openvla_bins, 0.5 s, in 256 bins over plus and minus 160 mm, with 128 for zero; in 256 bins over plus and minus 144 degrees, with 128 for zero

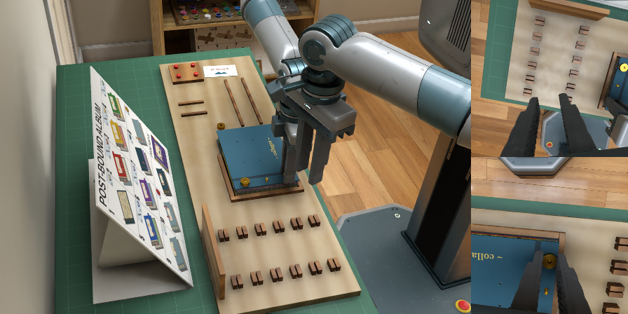R 118 37 1265, -3 75 66, 17 66 -73, 19. L 131 24 1005, -3 75 66, -54 -57 62, 29. Base. Camera 924, 3 -75 -66

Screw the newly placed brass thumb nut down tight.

129 128 128 126 169 164 0 128 128 128 128 128 128 57 128 128 128
